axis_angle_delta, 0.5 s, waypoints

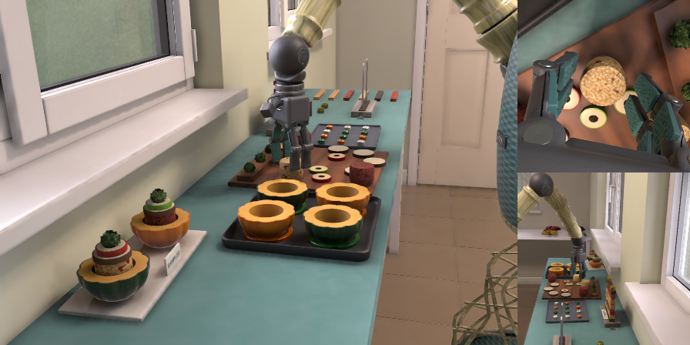R 653 -6 62, 0 0 -100, 57 -82 0, 68. Camera 571 1182 431, 12 -94 -32, -99 -12 -4

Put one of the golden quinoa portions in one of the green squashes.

position: 0.0 0.0 0.1; rotation: 0.36 -0.83 -0.42 0.1; gripper: 5.0
